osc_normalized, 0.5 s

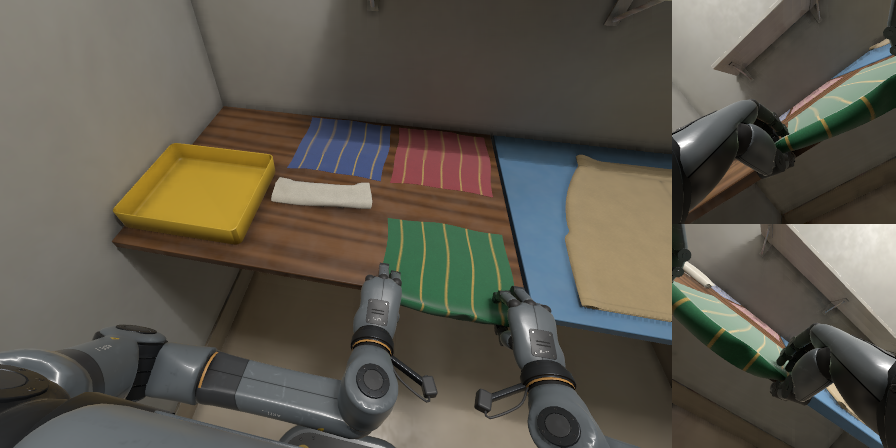R 417 -243 3, 63 0 -78, 78 1 63, 26, tips 17 24 124, 25 66 125, 6 67 125, -13 40 67. L 418 -27 2, 62 -1 -78, -78 -2 -62, 16, tips 18 -34 122, 25 -65 124, 6 -67 123, -13 -41 61. Base. Head 11 50. Camera 125 15 547, 62 13 -77, 20 -98 0

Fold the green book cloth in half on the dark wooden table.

[-0.021, 0.003, 0.028, 0.000, 0.000, 0.000, 0.77, 0.001, 0.038, -0.006, -0.003, -0.032, 0.000, 0.000, -0.038, -0.005, 0.000, 0.000, -0.007, -0.018, 0.000, 0.029, 0.000, 0.000, 0.000, 1.00, 0.000, -0.046, -0.014, -0.004, 0.034, -0.008, 0.000, 0.039, -0.008, 0.000, -0.008, -0.022, 0.000, 0.000, 0.000, 0.000, 0.000]
